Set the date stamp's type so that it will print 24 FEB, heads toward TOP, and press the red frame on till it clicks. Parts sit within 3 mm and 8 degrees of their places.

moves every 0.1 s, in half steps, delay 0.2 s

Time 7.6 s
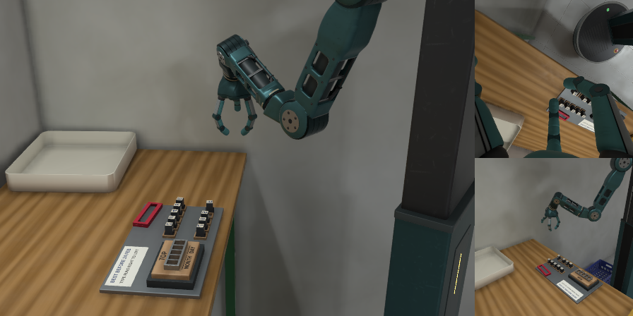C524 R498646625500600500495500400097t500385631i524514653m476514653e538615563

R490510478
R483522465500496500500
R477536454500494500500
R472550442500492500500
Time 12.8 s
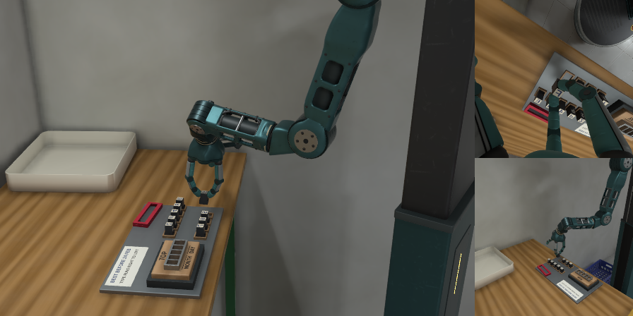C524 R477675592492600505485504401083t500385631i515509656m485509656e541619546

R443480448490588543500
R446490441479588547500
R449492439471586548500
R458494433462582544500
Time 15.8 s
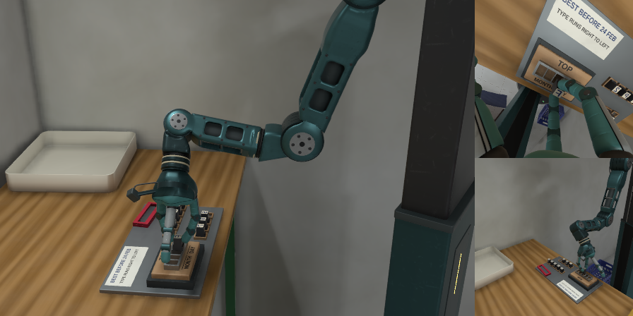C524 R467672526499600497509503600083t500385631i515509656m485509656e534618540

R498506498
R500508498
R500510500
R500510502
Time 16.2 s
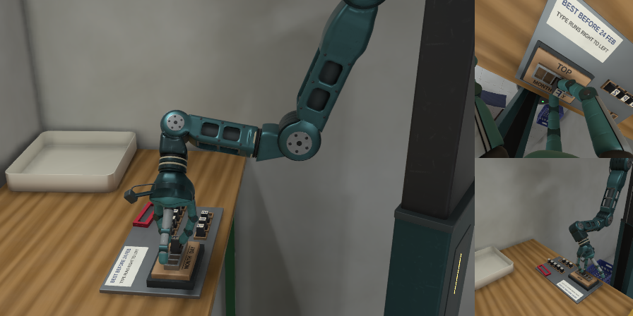C524 R466673526499600497508503600083t500385631i515509656m485509656e533618540

R500510502
R500510500
R500510500
hold
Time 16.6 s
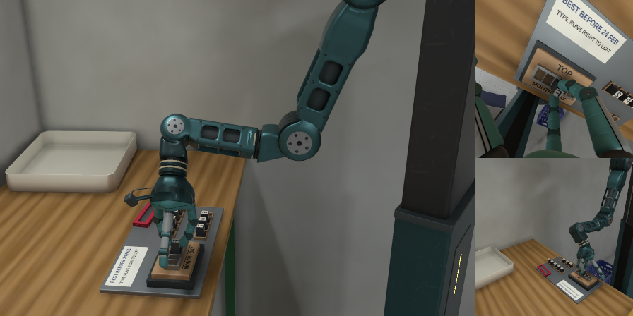C524 R466675526499600497508503600083t500385631i515509656m485509656e533618540

R500504500
hold
hold
hold
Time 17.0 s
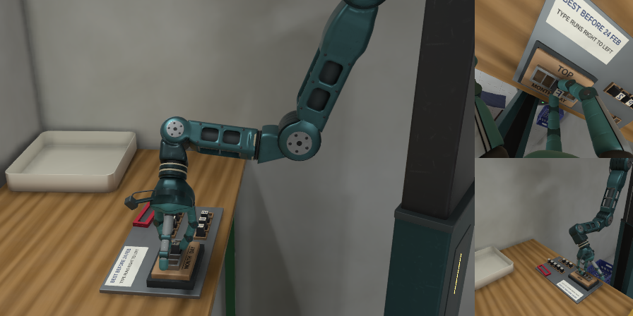C524 R465676526499600497508503600083t500385631i515509656m485509656e533618540

Ri508505501m492505501
Ri507504500m493504500
Ri506504499m494504499
Ri506503499m494503499
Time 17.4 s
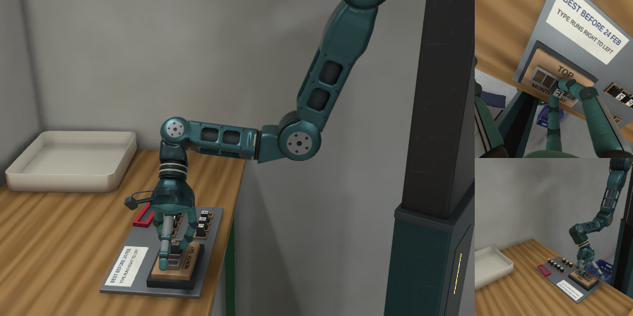C524 R465676526499600497508503600086t500385631i517510656m483510656e533618540

Ri503502499m497502499
Ri502501498m498501498
hold
Ri500500498m500500498
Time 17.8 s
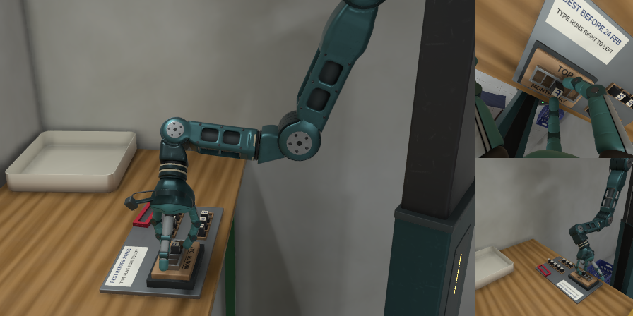C524 R466676526499600497508503600096t500385631i523513655m477513655e533618540

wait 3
R500496500m499500500
R500492500
R500484500
R500478502
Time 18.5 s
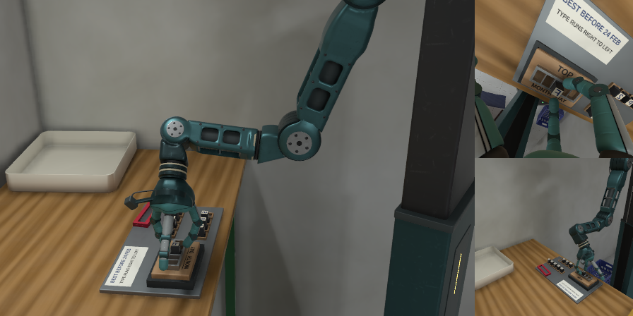C524 R465676526499600497508503600096t500385631i523513653m477513653e533618540

R494472503500496498500
R487472509500490498500
R471476518500476498500
R456486527501464496500
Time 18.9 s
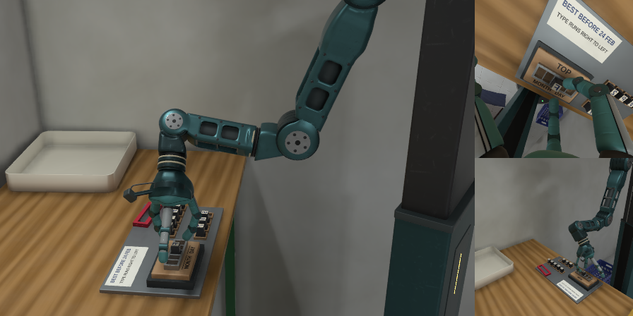C524 R465671526500600497506503600096t500385631i523513653m477514653e532617540

R441494540502450498500
R435498553500438498500
R440498560500432502500
R451498564501432506500
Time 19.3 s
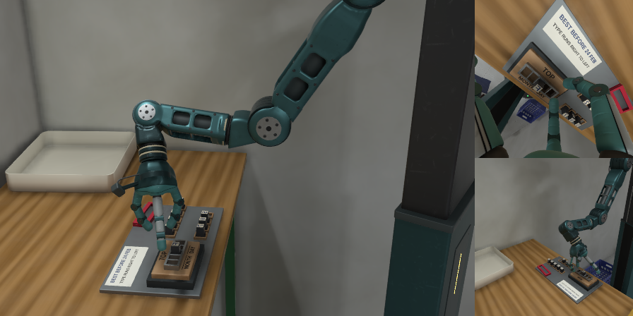C524 R455668533502600498476503597096t500385631i523513653m477514653e518611543

R462500568502428508500
R474498576504422511500
R485496582509416513500
R496498582510414510500
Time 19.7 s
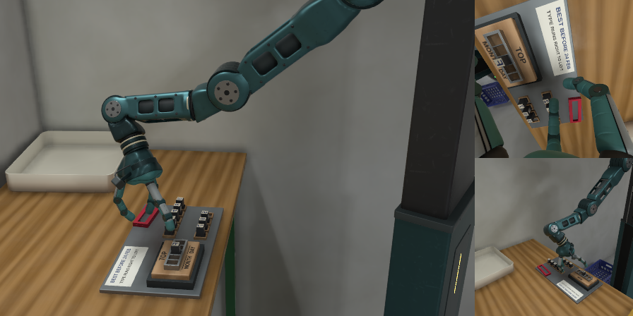C524 R444668550497600500425498567096t500385631i523513653m477514653e494589551

R506500582511412504500
R515502579510414498500
R519502576509414496500
R526504572509414494500
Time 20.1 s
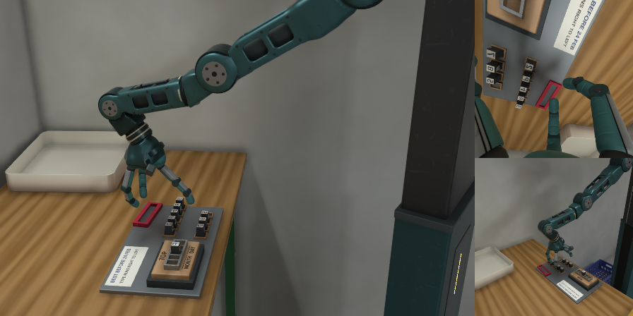C524 R444667566492600502402492516096t500385631i523513653m477514653e491584553

R532506569507414493500
R537508564505414493500
R540514561505414493500
R541524555503416495500
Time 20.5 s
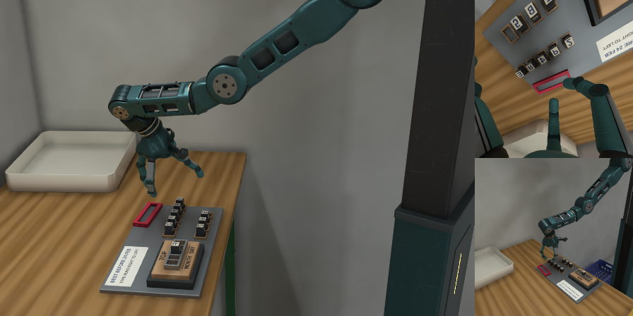C524 R450668582495600502411497455096t500385631i523513653m477514653e497591555

R538530550501420496500
R533532543501428496500
R527532533499440496500
R519528525500454498500
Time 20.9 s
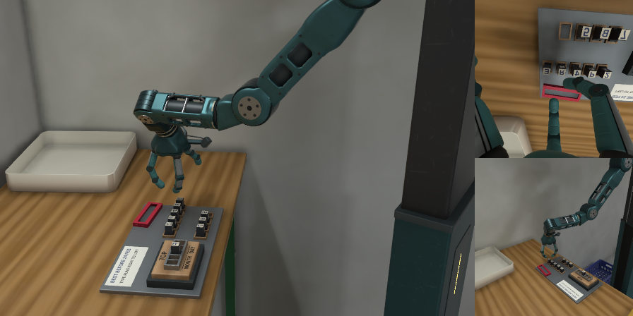C524 R458672593498600501452500412096t500385631i523513653m477514653e510604555

R511522516500470500500
R505512507500484500500
R502506502
R500502500500498500500
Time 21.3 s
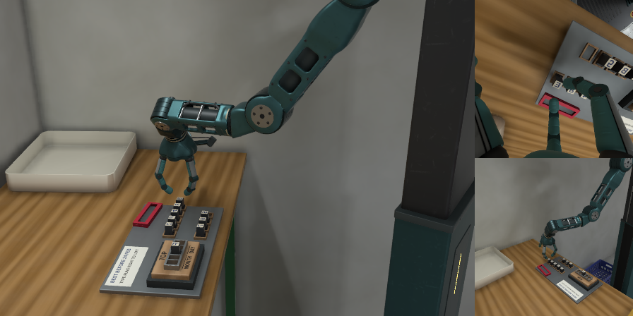C524 R462678598500600500481500402096t500385631i523513653m477514653e518609556

hold
hold
R500504500
R500510500500502500500
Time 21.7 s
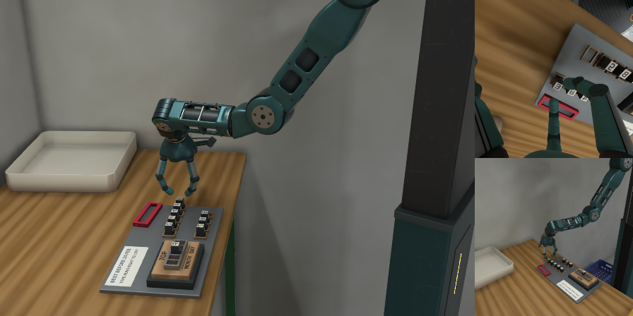C524 R462678598500600500483500402096t500385631i523513653m477514653e518609556

R498516498500504502500
R496520499
R498522498
R500520500
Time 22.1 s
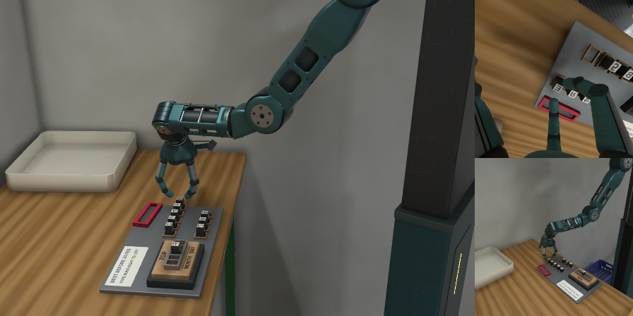C524 R461681598499600500481500402096t500385631i523513653m477514653e518609556

R500516500
R500510502
R500506500
R500502500
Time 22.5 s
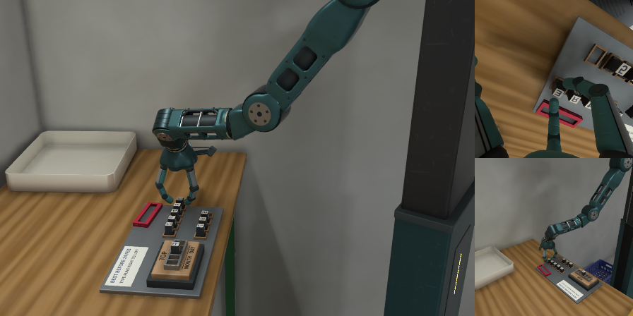C524 R461685598499600500481500402096t500385631i523513653m477514653e517608556

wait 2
Ri494496501m506496501
hold
Ri494496501m506496501
Ri493496501m507496501
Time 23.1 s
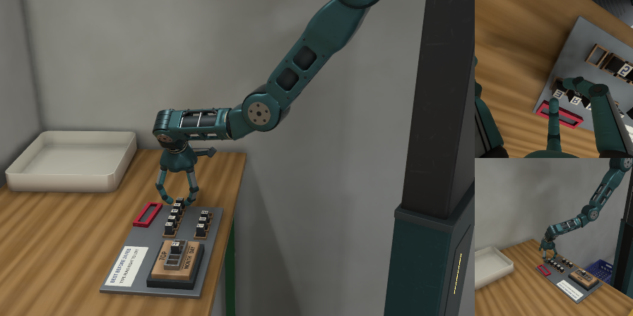C524 R461685598499600500481500402095t500385631i522513653m477513653e516607556

Ri492496500m507496500
Ri491495498m509495498
Ri489494497m510494497
Ri489494496m511494496
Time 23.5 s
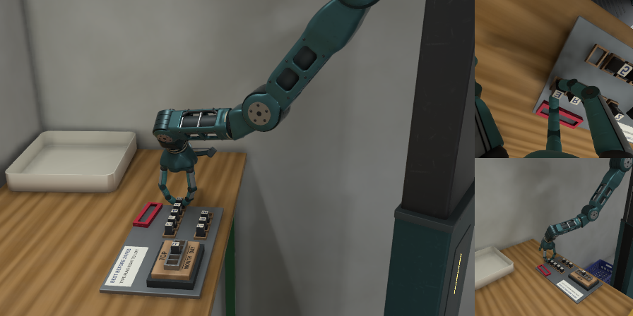C524 R461685598499600500481500402084t500385631i516509655m484509655e516607556

hold
Ri489494495
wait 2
R500498502
R500492502
R498478500500502500500
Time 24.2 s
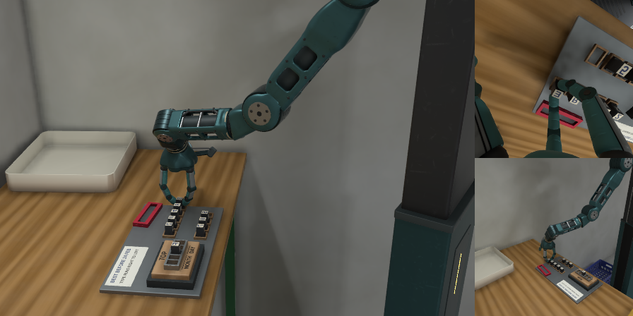C524 R461685598499600500481500402083t500385631i515508656m485509656e516607556

R497462496500504500500
R494446491500514502500
R489438484500524502500
R479438476500540502500
